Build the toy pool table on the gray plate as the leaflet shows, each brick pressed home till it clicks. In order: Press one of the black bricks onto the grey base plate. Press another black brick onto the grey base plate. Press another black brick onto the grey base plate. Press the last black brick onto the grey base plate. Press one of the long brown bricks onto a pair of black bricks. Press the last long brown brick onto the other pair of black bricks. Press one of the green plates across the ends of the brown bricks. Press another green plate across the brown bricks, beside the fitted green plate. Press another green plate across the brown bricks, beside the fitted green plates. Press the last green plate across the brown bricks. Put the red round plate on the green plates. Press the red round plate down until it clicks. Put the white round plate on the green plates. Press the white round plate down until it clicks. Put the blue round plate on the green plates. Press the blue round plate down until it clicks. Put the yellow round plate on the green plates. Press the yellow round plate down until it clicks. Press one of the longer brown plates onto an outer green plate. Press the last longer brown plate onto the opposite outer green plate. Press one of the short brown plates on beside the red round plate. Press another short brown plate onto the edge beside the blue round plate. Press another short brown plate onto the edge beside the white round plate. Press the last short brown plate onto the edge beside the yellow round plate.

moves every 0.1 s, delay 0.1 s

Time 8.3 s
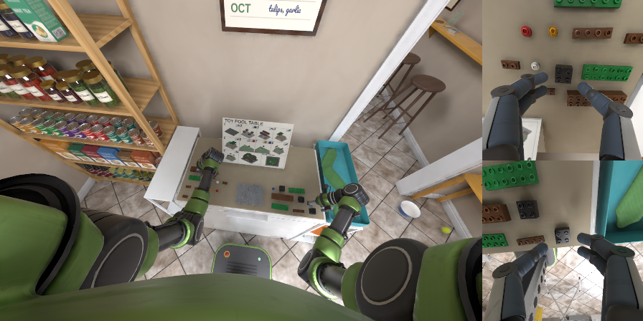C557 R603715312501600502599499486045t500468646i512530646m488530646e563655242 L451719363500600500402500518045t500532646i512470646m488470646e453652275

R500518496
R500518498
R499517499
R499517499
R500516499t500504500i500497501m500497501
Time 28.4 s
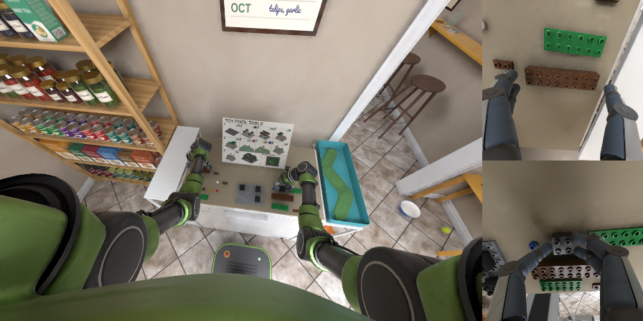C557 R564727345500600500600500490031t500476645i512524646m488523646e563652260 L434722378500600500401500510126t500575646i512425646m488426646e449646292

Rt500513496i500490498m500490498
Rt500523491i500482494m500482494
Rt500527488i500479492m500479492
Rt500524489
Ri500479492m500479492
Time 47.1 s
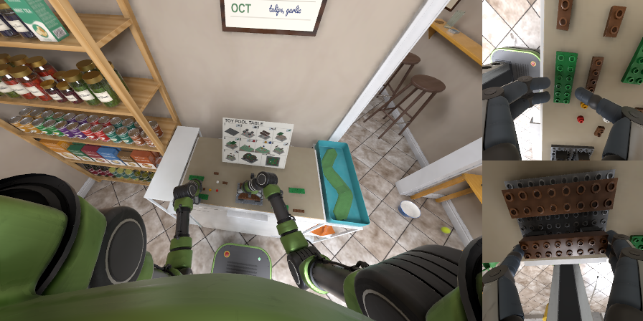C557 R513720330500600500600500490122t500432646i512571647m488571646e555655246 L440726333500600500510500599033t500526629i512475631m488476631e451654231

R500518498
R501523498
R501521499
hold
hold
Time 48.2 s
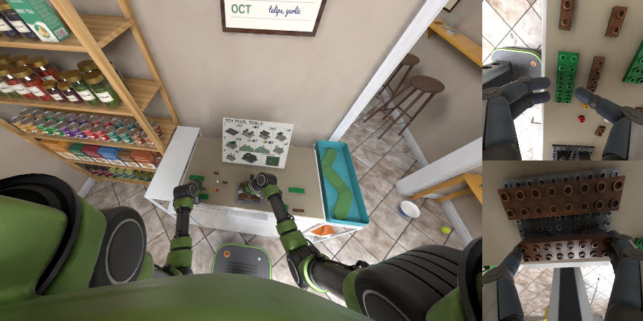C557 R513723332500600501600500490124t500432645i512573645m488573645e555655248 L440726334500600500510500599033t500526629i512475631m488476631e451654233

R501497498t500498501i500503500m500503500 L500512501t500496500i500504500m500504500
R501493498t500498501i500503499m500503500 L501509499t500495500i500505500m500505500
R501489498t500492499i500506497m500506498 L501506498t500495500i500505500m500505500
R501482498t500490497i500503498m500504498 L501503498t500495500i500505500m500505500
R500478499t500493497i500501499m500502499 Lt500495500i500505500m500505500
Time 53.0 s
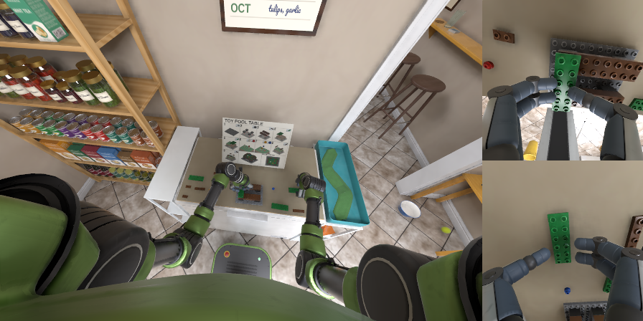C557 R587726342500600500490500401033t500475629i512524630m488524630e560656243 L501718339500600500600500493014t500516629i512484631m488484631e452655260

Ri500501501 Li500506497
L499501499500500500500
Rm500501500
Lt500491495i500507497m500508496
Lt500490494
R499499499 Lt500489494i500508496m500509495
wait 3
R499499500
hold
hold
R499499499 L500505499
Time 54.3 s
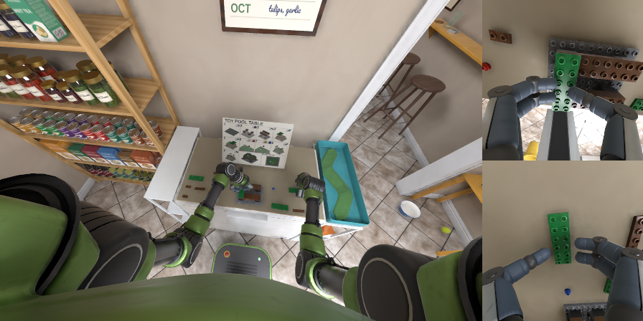C557 R587726342500600500490500401033t500475630i512524631m488525631e560656243 L502719339500600500600500492014t500516629i512484631m488484631e452655260

L499510499
L499515499
L499519499
L499518499
hold
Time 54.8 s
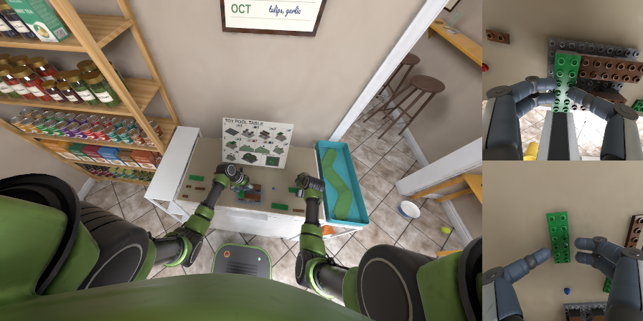C557 R587726343500600500490500401033t500475630i512524631m488525631e560656244 L502721340501600501600499492015t500515628i512483630m488483630e453655262

hold
L498515499
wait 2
R499504501 L498507499t500495498i500505499m500505499
R499508501 L498500499t500500501i500501500m500501500
R499512501 L498498499t500501500i500499500m500499500
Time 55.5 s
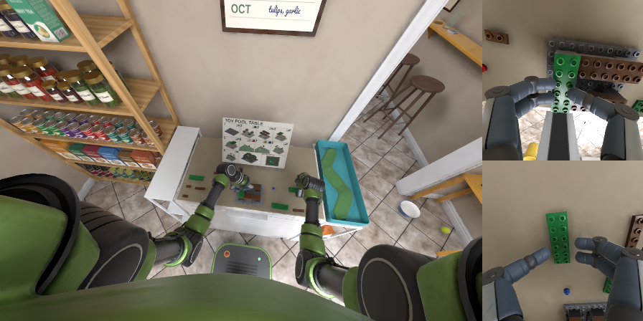C557 R586726343500600500490500401033t500475630i512524631m488525631e560656244 L502721340501600501600499492015t500515627i512483629m488483629e453655262

R499511500t500504500i500496500m500496500 L499497499t500503500i500497500m500497500
R499508499t500505500i500495500m500495500 L499493499t500504500i500496500m500496500
R499505498t500505500i500495500m500495500 L499488498
R499503498t500505500i500495500m500495500 L499482498t500503501i500498501
Rt500505500i500495500m500495500 L499478499t500503502m500499501
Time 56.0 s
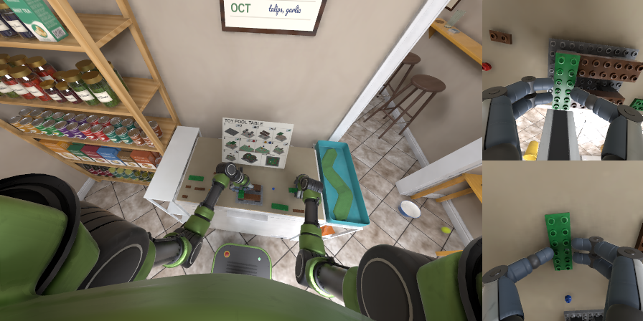C557 R586730342500600500490500401023t500480630i512520631m488520631e560656243 L502718339500600500600500492022t500519627i512480629m488479630e452655260

Rt500505500i500495500m500495500 L500476500t500503502i500499501m500499501
Rt500505500i500495500m500495500 L500477500
Rt500505500i500495500m500495500 L500483499i500499500
R500500499t500503498i500498498m500498498 Lt500501500
Rt500506495i500495496m500494496
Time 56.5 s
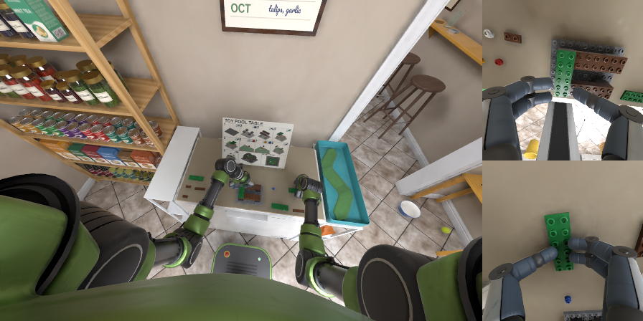C557 R586731342500600500490500401015t500484631i512516632m488516632e560656244 L502709339500600500600500492027t500522629i512478630m488478630e452655260

Rt500510493i500492495m500492495
Rt500511493
Rm500491496
R498493499500499500500t500508495i500494497m500494497 L493498502500496500500t500503500i500497500m500497500
R495483499500497500500 L482496505500490500500
R483473498500490500500 L466495511500480500500i500498500
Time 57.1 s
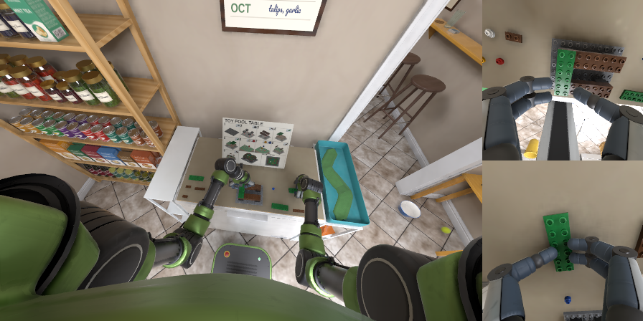C557 R586730342500600500490500401015t500484630i512515631m488516631e560656244 L501709339500600500600500493029t500524629i512477630m488478631e452655260

R465468497500480500500 L449496516500470500500
R447470496500469500500 L436498520500462500500
R433475495500461500500m500493497 L427500524500456501500
R425480495500456500500t500509495i500493497 L423503525500454501500
R421486495500454500500t500510494m500492496 L421506526501452501500
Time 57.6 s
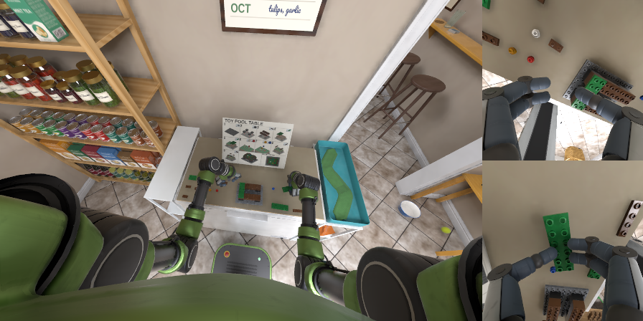C557 R571719341501600500521500402015t500484630i512515631m488516631e558656239 L481708346501600499594500535033t500526629i512476631m488476631e449656255

R420490495500453501500t500511493i500492496 L421509526501452501500
R420493495500453501500 L421513526501452501500
R421495494500453501500 L424517525501454501500
R422497494499454501500 L429521523500458501500
R429500495499458501500 L440525519500464501500
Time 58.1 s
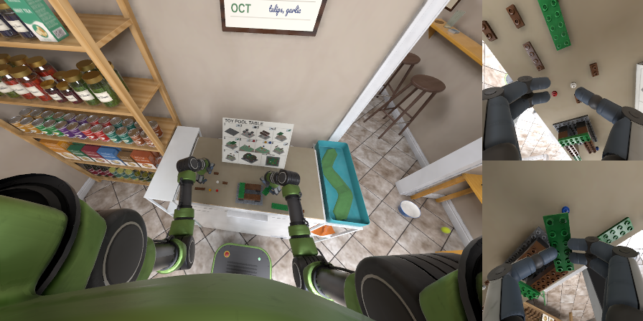C557 R538715339501600500577499436015t500484629i512515631m488516631e557656242 L448712357501600499550500587033t500526629i512476631m488476631e448656256

R438502495499464502500 L455529515500473501500
R451505496500471502500 L470528510501482502500
R465506497500479501500 L484524505501490502500
R479507498500487501500 L494516501
R490508498t500508496i500494498m500493497 L499509499
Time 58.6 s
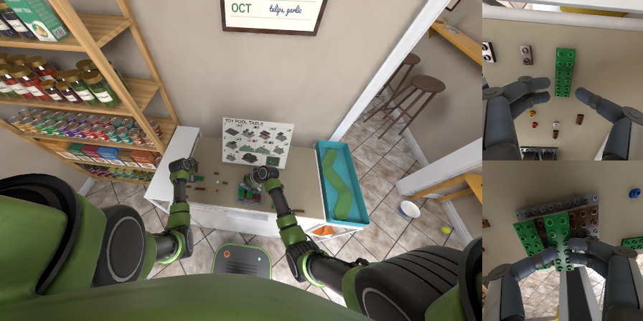C557 R514716338501600500598499481015t500484629i512515631m488516631e554655251 L430723363501600500514500599033t500526629i512476631m488476631e446655262

R496506498
R500504499i500494497
L500499499500500500500
L500499499
hold
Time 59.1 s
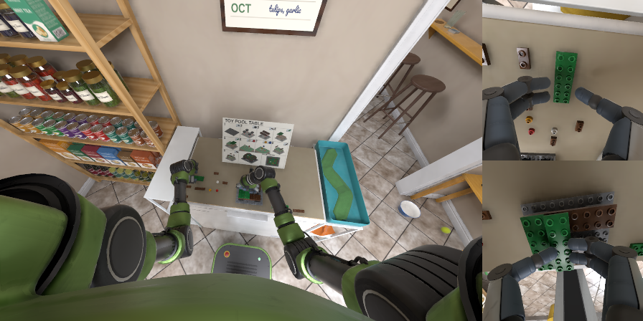C557 R511718337500600500599500487015t500484630i512515631m488516631e553654252 L430726363500600500513500599033t500526629i512476631m488476631e446655263

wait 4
R501500498
hold
hold
hold
R501499499
R501498500500501500500
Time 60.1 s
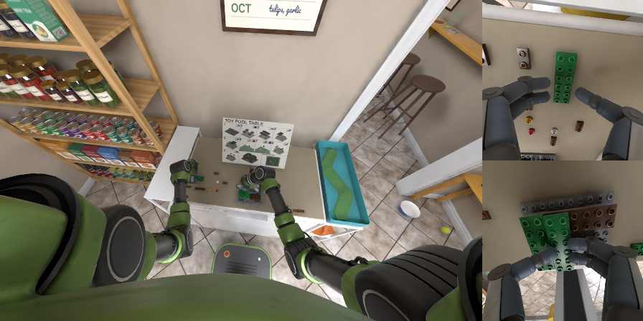C557 R511719337500600500599500487015t500484630i512515631m488516631e553654252 L429726363500600500513500599033t500526629i512476631m488476631e446655263

R501499500
R500501500
hold
hold
Rm500492496
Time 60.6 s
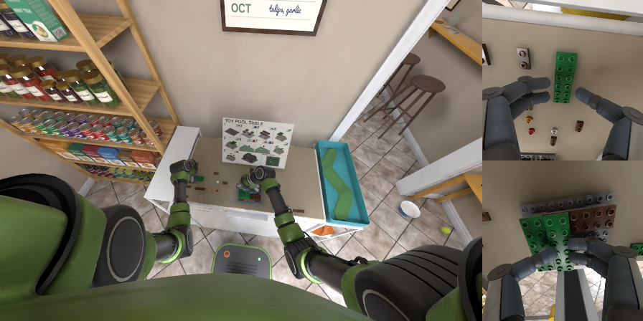C557 R511719338500600500599500486015t500484630i512515631m488516631e553654253 L429726363500600500513500599033t500526629i512476631m488476631e446655263

Rt500510494i500493496
Ri500492496m500491495
hold
hold
R500498499
hold
R500500499t500509495i500493497m500492496
Rt500507496i500494497m500493496
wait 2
R500499499
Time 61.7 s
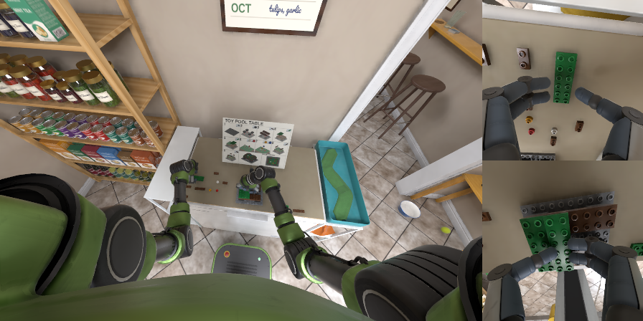C557 R511719338500600500599500486015t500484630i512515631m488516631e553654252 L429726363500600500513500599033t500526629i512476631m488476631e446655263

R500498499500501500500
R500499499
R500502499
R500507499
R500511499
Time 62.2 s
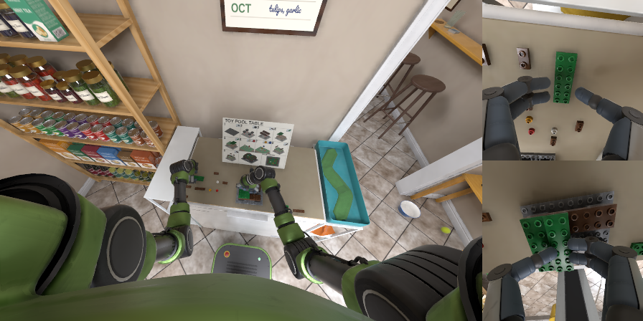C557 R511719338500600500599500485015t500484630i512515630m488516631e553654252 L429726363500600500513500599033t500526629i512476631m488476631e446655263

R500516499t500509495
R501519499i500493497m500492496
R501518499t500511495i500492498m500491497
Rt500510496
Ri500491498
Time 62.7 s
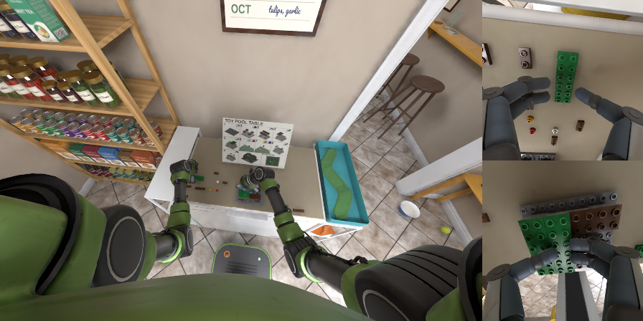C557 R511721339499600501599501485015t500485627i512517629m488517630e553654255 L429726364500600500513500599033t500526629i512476631m488476631e446655265

hold
hold
R502507499t500505498i500495499m500495499 L501505501
R502500499t500500501i500499500m500499500 L501509501500501500500
R501498499t500499500i500501500m500501500 L501512501
R501497499t500497500i500503500m500503500 L500511501t500496500i500504500m500504500
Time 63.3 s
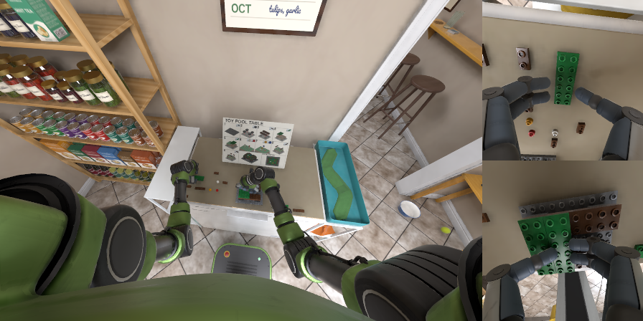C557 R511720338500600500599500485015t500484627i512516629m488517630e553654254 L430727364500600500513500599033t500526629i512476631m488476631e446655264

R501493499t500496500i500504500m500504500 L500509499t500495500i500505500m500505500
R501488498 L500506498t500495500i500505500m500505500
R501482497t500497501i500502501 Lt500495500i500505500m500505500
R500478498t500497501i500502501 Lt500495500i500505500m500505500
R500475499t500497502m500501501 Lt500495500i500505500m500505500
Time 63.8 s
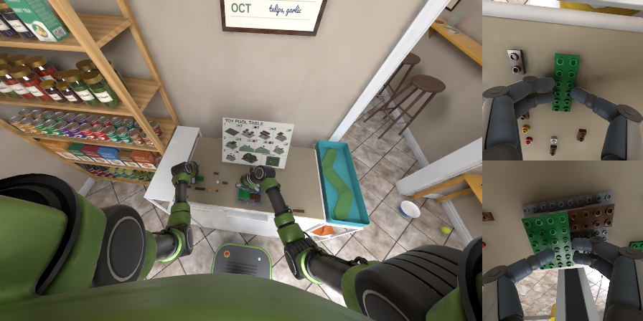C557 R511716337500600500599500485024t500480628i512520630m488521630e553654252 L429731363500600500513500599020t500519629i512482631m488482631e445655264

R500476500i500501501 Lt500495500i500505500m500505500
R501483500 Lt500495500i500505500m500505500
R501491499 Lt500498499i500502499m500502499
Rt500499500 Lt500494496i500505497m500505497
Lt500490493i500508495m500508495
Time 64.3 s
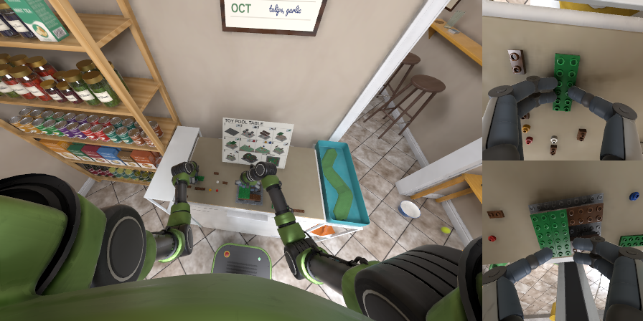C557 R511709338500600500599500485027t500478629i512522631m488522631e553654252 L429731364500600500514500599014t500516630i512485631m488485631e445655264

hold
hold
R507497492500492500500t500498500i500503500m500503500 L501493499
R514495484502482500500 L503486499500501500500
R521495473508469501500t500498500 L508479497500504500500
R524497464515458502500 L515476494500507500500t500493496i500506497m500506497
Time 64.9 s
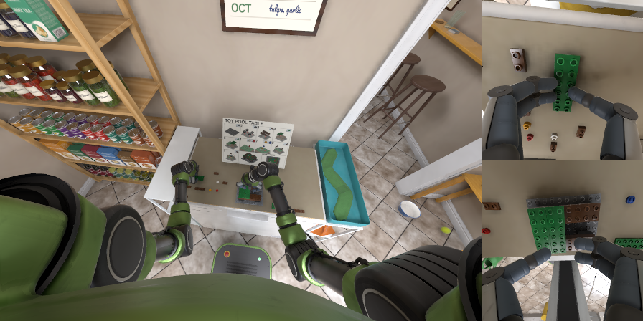C557 R514708335500600501600500497032t500475629i512524631m488524631e554655251 L430729363500600500514500599014t500516630i512485631m488485631e446655263

R527500457523450502500 L524476491500512500500
R530501454528446500500 L533478489500516500500
R534502454529444495500 L541480487500520500500
R538503456526442488500 L545483486500522500500
R542503460521441480500 L547487485500523499500
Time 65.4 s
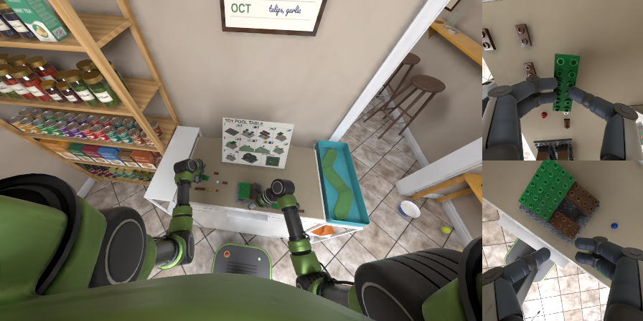C557 R526708319489594532576487563033t500474629i512525631m488525631e559656229 L442719360500600500534500594014t500516630i512485631m488485631e447655259

R546504465516441473500 L548489486500524499500t500492495i500507496
R548504471511441468500 L548491485500524499500t500493496i500506497
R550504477508442465500 L549492485500525500500
R550504483505443464500 L549493485500525500500t500492495m500506496
R549504490502443463500 L549494484499525499500t500493496m500506497
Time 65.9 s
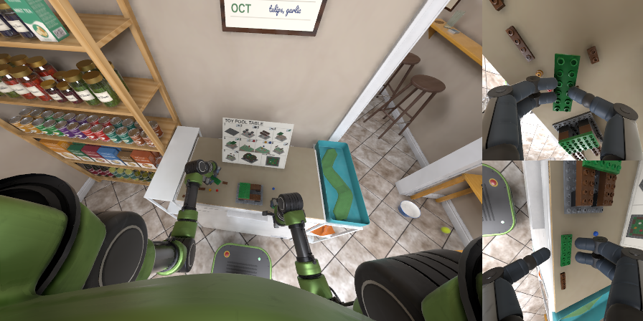C557 R545710306492590543493456590033t500474629i512525631m488525631e561653213 L462715354499600500565500576014t500516630i512485631m488485631e449656255

R545504498499442463500 L549495484499524499500
R541504504495441465500 L549496484500524499500t500492495
R535505511491441468500 L549497485500525499500t500491494i500507496m500507496
R530505515488440472500 L549498484500525499500t500492495m500506497
R523505519484440477500 L549498485500525499500i500506497
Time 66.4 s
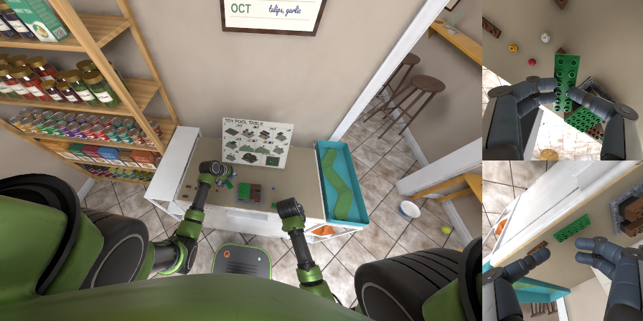C557 R563712306501593536414482548033t500474629i512525631m488525631e563652209 L483714348500600500587500549014t500516629i512485631m488485631e449656255

R516505521481439482500 L549499484500524500500t500493496
R508506522480438486500 L548500484500524500500
R502507521481437490500 L546501485500523499500
R495509518484436494500 L542502486500521499500t500492496
R488510516487436496500 L538503487499519499500t500493496
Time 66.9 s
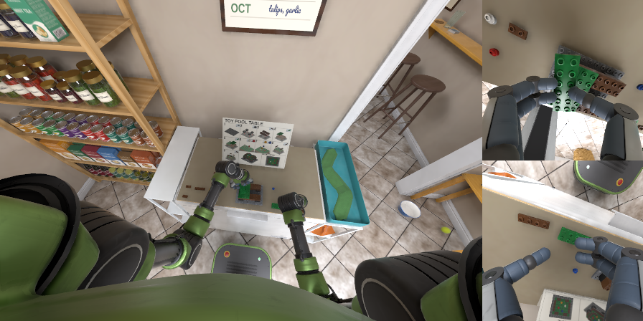C557 R568715314500600510408504462033t500474629i512525631m488525631e560654215 L503714342499600500599500516014t500516629i512485631m488485631e452655259

R483512511492439497500 L533503489499517499500
R480513507497443498500 L528504490500514500500
R480514503500451500500 L522505492500511500500
R482515501501461500500 L516505494500508499500
R487517499501474500500 L510506496500505499500
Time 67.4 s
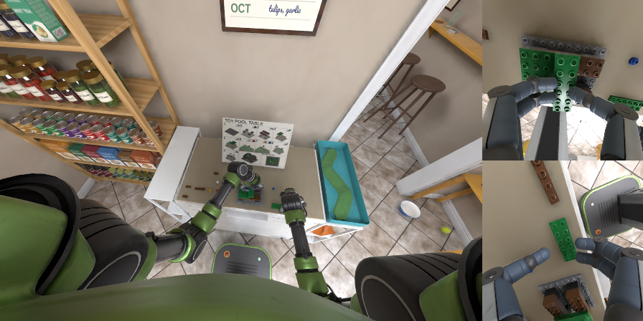C557 R560721318500600500466500406033t500474629i512525631m488525631e559654216 L516716338499600500600501494014t500516629i512485631m488485631e456655264

R492516499501485500500 L505506498
R496511498 L501506499500501500500
R498505499500497501500 L500505499
hold
R500500499
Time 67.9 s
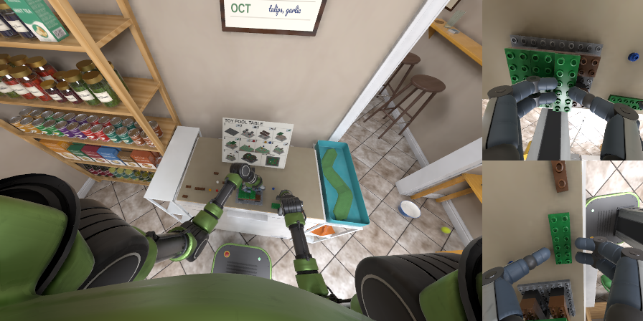C557 R558726317500600500484500401033t500474629i512525631m488525631e559654215 L518718338500600500600500490014t500516629i512485631m488485631e457654265

L499500499
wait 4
R499500499 L499500499
hold
hold
R499499500
hold
hold
hold
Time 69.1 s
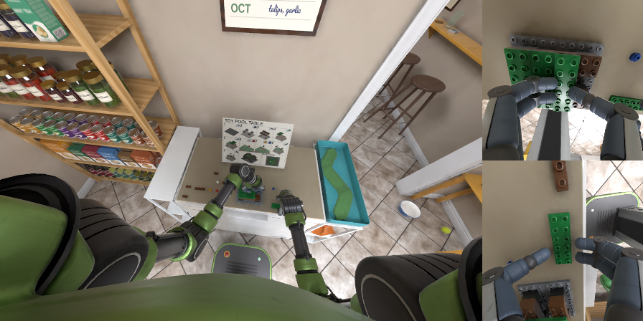C557 R558726318500600500484500401033t500474629i512525631m488525631e559654215 L517719338500600500600500490014t500516629i512485631m488485631e457654265

L499499499500501500500
hold
L500500499
L500502499
L500504499
L500505499
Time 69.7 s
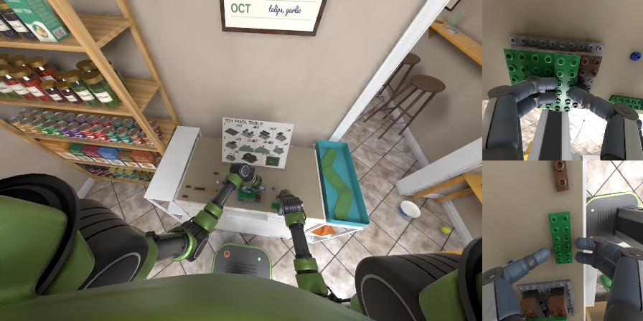C557 R558726318500600500484500401033t500474629i512525631m488525631e559654215 L517719338500600500599500489014t500516629i512485631m488485631e457654265

Lt500492496i500507497
Lt500491495i500507496m500507496
Lt500490495i500508496m500508496
hold
L499504499
hold
L499503499t500495497i500504498m500504498
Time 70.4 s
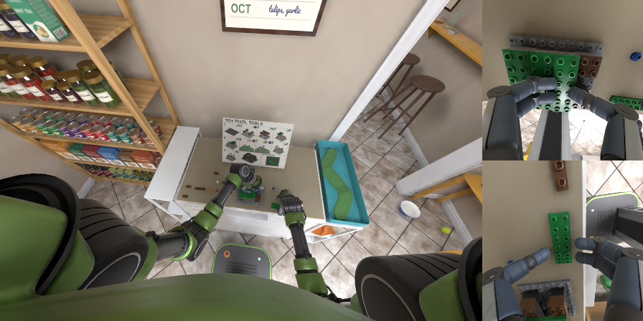C557 R558726318500600500484500401033t500474629i512525631m488525631e559654216 L518719338500600500599500489014t500516629i512484630m488484630e457654266

L499502499t500499500i500501500m500501500
L499501499t500502500i500498500m500498500
L499500499t500503500i500497500m500497500
L499498499
L499494499
L500493499t500496501i500504501m500504501
Lt500496501
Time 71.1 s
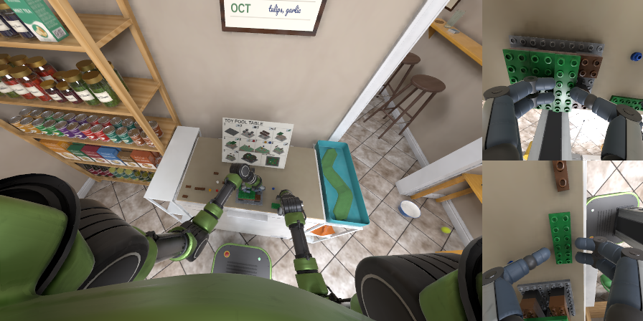C557 R558726318500600500484500401033t500474629i512525631m488525631e559654215 L517719338500600500599500489020t500519628i512482630m488482630e457654265

Lt500496501i500505500m500505500
Lt500500501i500501500m500501500
Lt500497499i500503499m500502499
Lt500497500i500503500m500503500
Lt500496498i500503499m500503499
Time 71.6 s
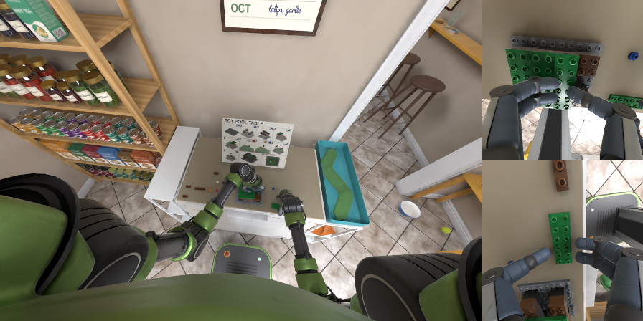C557 R558726318500600500484500401033t500474629i512525631m488525631e559654215 L517718338500600500599500490010t500514629i512487631m488487630e457654265

Lt500499500i500501500m500502500
L500501499
L500505499
L500509499
L499513499
L499517499t500501502
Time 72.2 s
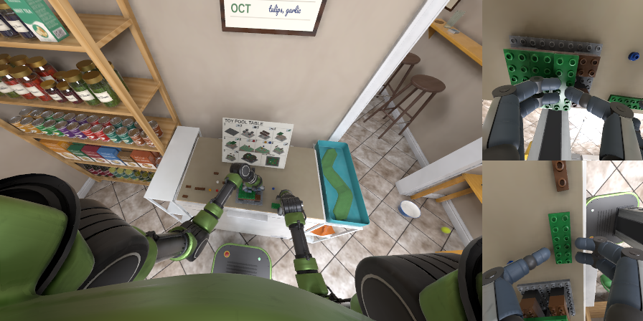C557 R558726318500600500484500401033t500474629i512525631m488525631e559654216 L518719338500600500599500489005t500511628i512489630m488489630e457654265

L498521499t500502503
L498521498t500502502
Lt500501502i500501501m500501501
Lt500499501i500503501m500502501
Lt500497500i500504500m500503500
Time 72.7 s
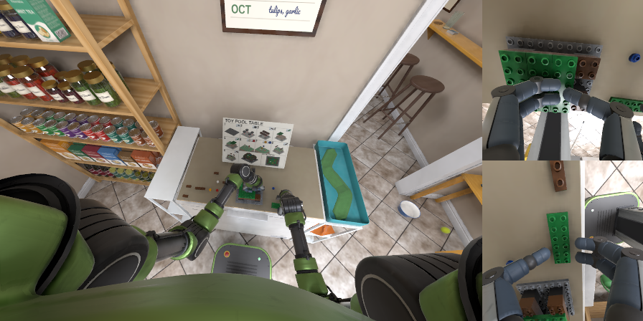C557 R558726319500600500484500401033t500474629i512525631m488525631e559654217 L519720340501600501599499490002t500509625i512489628m488491627e458654268

Lt500497500m500503501
Lt500500502m500501503
R501501500 L500513497m500499504
R501504500 L500507497t500504503i500497505m500496505
R500508500 L500501497t500510505i500492506m500492506
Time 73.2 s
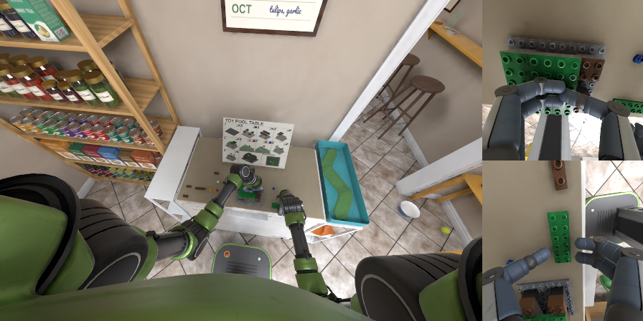C557 R558726318500600500484500401033t500474629i512525631m488525631e560654217 L518721339500600501599500490000t500505623i512494624m488495623e458654267

R500511500 L500499497t500513506i500489507m500489507
R499512500t500504500i500496500m500496500 L500498497t500513506i500489506m500488506
R499510499t500505500i500495500m500495500 L499496497t500513506i500490505m500489505
R499507499t500505500i500495500m500495500 L499493497t500512506i500492504m500491504
Rt500505500i500495500m500495500 L499486498t500510504
